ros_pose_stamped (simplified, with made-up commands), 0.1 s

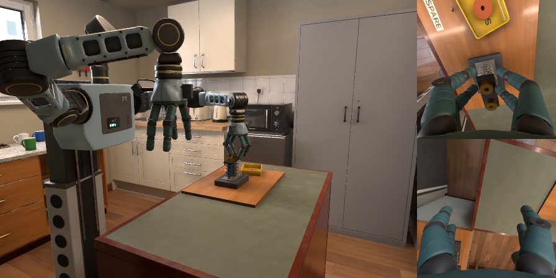R 481 -338 1145, 0 0 -100, 0 100 0, 112, tips 19 -66 131, 19 66 131, -19 66 131, -19 -66 131. L 539 210 990, 0 0 -100, 90 -43 0, 31, tips 19 24 131, 19 -24 131, -19 -24 131, -19 23 131. Base. Camera 730 -905 1253, -27 95 -18, 96 27 -1
right_pose: {position: {x: 0.4813, y: -0.3382, z: 1.1446}, orientation: {x: 0.000, y: -1.000, z: -0.001, w: 0.001}}
right_gripper: {position: 0.1117}
right_thumb: {thumb_x: 0.0186, thumb_y: -0.0659, thumb_z: 0.1312}
right_index: {index_x: 0.0186, index_y: 0.0657, index_z: 0.1312}
right_middle: {middle_x: -0.0186, middle_y: 0.0657, middle_z: 0.1312}
right_ring: {ring_x: -0.0186, ring_y: -0.0657, ring_z: 0.1312}
left_pose: {position: {x: 0.5390, y: 0.2102, z: 0.9900}, orientation: {x: 0.847, y: 0.532, z: 0.000, w: 0.001}}
left_gripper: {position: 0.0312}
left_thumb: {thumb_x: 0.0186, thumb_y: 0.0235, thumb_z: 0.1311}
left_index: {index_x: 0.0186, index_y: -0.0239, index_z: 0.1309}
left_middle: {middle_x: -0.0186, middle_y: -0.0236, middle_z: 0.1310}
left_ring: {ring_x: -0.0186, ring_y: 0.0232, ring_z: 0.1310}
base: {forward: 0.0000, left: 0.0000, turn_left: 0.000}

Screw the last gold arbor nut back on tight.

right_pose: {position: {x: 0.4813, y: -0.3383, z: 1.1443}, orientation: {x: 0.000, y: -1.000, z: -0.001, w: 0.001}}
left_pose: {position: {x: 0.5288, y: 0.2116, z: 0.9901}, orientation: {x: 0.648, y: 0.762, z: 0.000, w: 0.000}}
left_gripper: {position: 0.0307}
left_thumb: {thumb_x: 0.0186, thumb_y: 0.0240, thumb_z: 0.1311}
left_index: {index_x: 0.0186, index_y: -0.0236, index_z: 0.1309}
left_middle: {middle_x: -0.0186, middle_y: -0.0241, middle_z: 0.1308}
left_ring: {ring_x: -0.0186, ring_y: 0.0235, ring_z: 0.1311}
base: {forward: -0.0002, left: 0.0002, turn_left: 0.000}
